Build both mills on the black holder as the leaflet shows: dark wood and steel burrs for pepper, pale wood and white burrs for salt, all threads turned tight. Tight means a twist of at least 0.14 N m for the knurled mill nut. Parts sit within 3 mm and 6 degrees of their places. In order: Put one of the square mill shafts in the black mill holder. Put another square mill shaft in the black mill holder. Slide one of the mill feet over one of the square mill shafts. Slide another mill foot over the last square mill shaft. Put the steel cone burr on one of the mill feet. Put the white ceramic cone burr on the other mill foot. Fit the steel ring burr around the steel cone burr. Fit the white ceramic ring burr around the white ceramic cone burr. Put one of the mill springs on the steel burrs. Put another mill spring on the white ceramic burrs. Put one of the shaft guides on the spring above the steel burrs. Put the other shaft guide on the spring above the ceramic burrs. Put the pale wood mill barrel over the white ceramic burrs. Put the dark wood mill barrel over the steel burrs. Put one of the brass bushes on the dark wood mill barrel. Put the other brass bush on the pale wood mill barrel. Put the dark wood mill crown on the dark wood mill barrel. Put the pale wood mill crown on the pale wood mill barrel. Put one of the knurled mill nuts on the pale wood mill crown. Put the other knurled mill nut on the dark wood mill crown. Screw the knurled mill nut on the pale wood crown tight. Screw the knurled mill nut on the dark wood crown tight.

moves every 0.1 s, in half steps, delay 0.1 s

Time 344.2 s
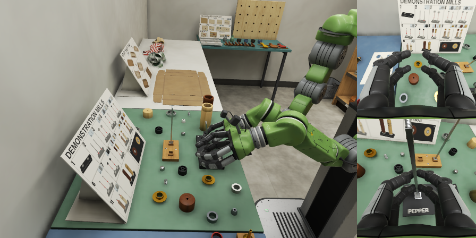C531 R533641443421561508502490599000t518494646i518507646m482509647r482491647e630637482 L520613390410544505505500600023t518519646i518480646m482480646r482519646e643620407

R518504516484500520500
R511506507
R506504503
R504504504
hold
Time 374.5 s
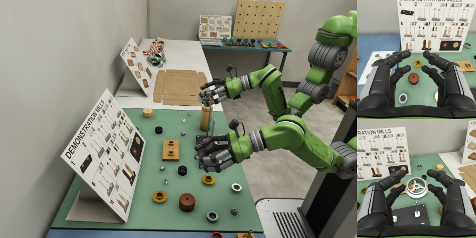C531 R530606475410540515516500599043t518471647i518529646m482531647r482468647e631637493 L520616390410544505506500600024t518520647i518480647m482480647r482520646e641627406

R534504496r500524494
R518508498
R504510502m500476493r500524493
R500512502r500525493
R500516502m500475493
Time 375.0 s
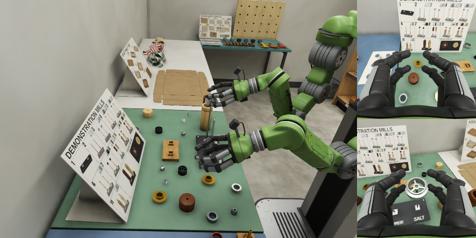C531 R536607473409540514516500599043t518471647i518529646m482531647r482468647e636639494 L520616390410544505506500600024t518520647i518480647m482480647r482520646e641627406

R502518502r500526493
R504528502m500474493
R504538502r500526492
R502552502r500527492
R502564502m500473492
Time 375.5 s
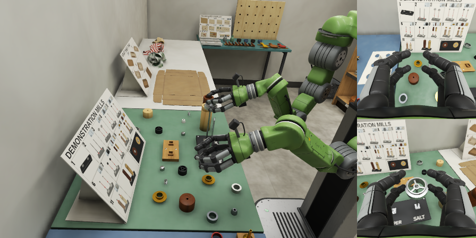C531 R536614473409540515516500599043t518471647i518529646m482531647r482468647e639642496 L520616390410544505506500600024t518520647i518480647m482480647r482520646e641627406

R502570502r500528492
R502572500r500528491
R502574500m500472492
R502572502r500529491
R502570502m500471491
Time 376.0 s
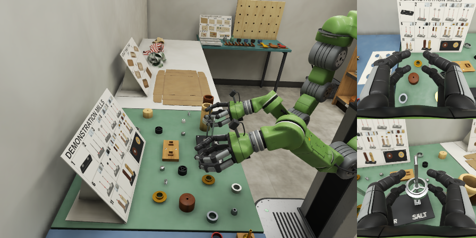C531 R536632473409540515516500599043t518471647i518529646m482532647r482469647e647647502 L520616390410544505506500600024t518520647i518480647m482480647r482520646e641627406

R502572502
R502568502r500530490
R504562502m500470491
R502548502
R502534500
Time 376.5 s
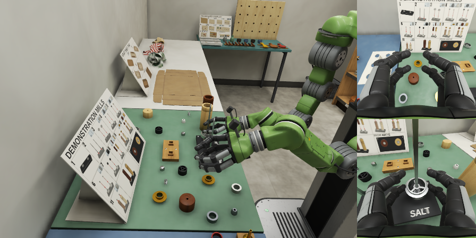C531 R536651473409540515516500599043t518471647i518529646m482532647r482469647e653650506 L520616390410544505506500600024t518520647i518480647m482480647r482520646e641627406

R502520500m500469490r500531490
R502516500
R502510502t500494500i500506500m500475492r500525491
R502504502t500488500i500512500m500481494r500519493
Rt500487500i500513500m500485495r500515495
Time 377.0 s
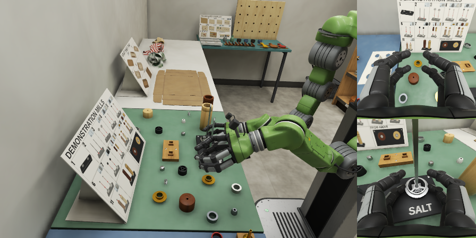C531 R536657473409540515516500599045t518469647i518530646m482532647r482469647e655651507 L520616390410544505506500600024t518520647i518480647m482480647r482520646e641627406

Rt500492500m500487496r500513496
Rm500489497r500511497
Rm500491498r500509498
Rm500493498r500507498
Rm500495498r500505499
Rm500497499r500503499
Rm500499499r500501500
Rm500501500r500499500
Rm500502500r500497501
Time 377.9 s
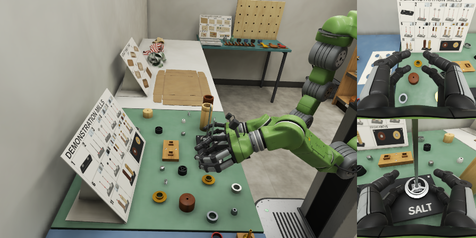C531 R536657473409540515516500599070t518457647i518543646m482534645r482466645e655651507 L520616390410544505506500600024t518520647i518480647m482480647r482520646e641627406

Rm500504501r500496501
Rm500506501r500493501
Rm500507501r500493500
Rm500506501r500494500
hold
Rm500502500
